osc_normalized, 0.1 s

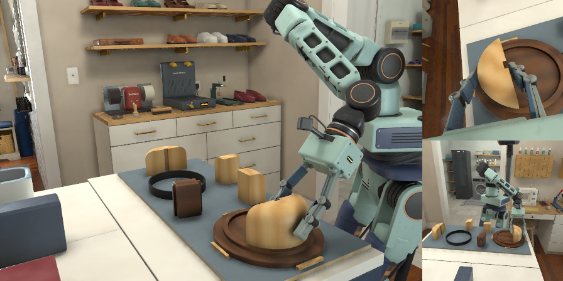R 372 496 950, 58 36 -73, 53 -85 1, 73. Camera 474 1128 1259, 6 -97 -23, -100 -5 -4

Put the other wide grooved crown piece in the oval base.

[0.002, -0.006, 0.118, 0.000, 0.000, 0.000, -0.06]
